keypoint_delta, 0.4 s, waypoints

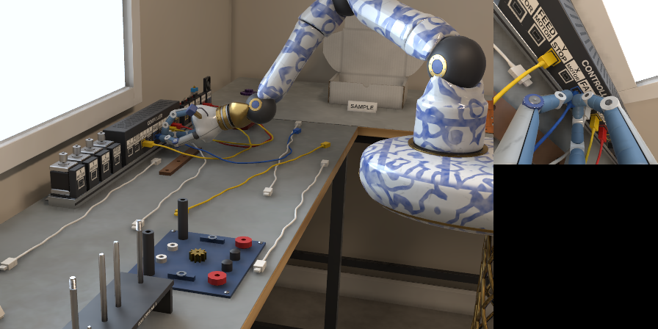R -190 474 1711, -92 33 23, 7 -42 90, 4, tips 0 -14 145, 2 1 140, -10 10 145. Base. Camera 527, 1 31 95, 100 -2 0

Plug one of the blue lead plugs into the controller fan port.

R496498505498496497498503491t500513493i493497496m515487489 B500500500
